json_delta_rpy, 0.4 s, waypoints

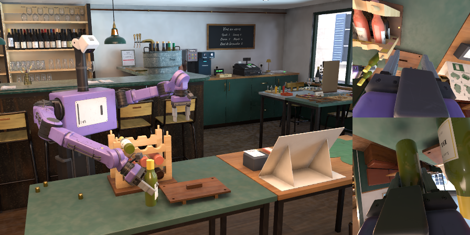R 768 -111 913, 64 47 -62, -59 81 0, 53. L 581 260 1122, 0 0 -100, 41 91 0, 61. Base. Camera 1741 -942 1507, -69 69 -22, 71 70 -2

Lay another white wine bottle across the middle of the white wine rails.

{"right": {"position": {"x": -7.2, "y": 1.4, "z": 105.5}, "rotation": {"roll": -22.5, "pitch": -5.5, "yaw": 12.7}, "grip": 0.46}, "left": {"position": {"x": -1.0, "y": 0.3, "z": 0.4}, "rotation": {"roll": 0.0, "pitch": -0.1, "yaw": 0.0}}}
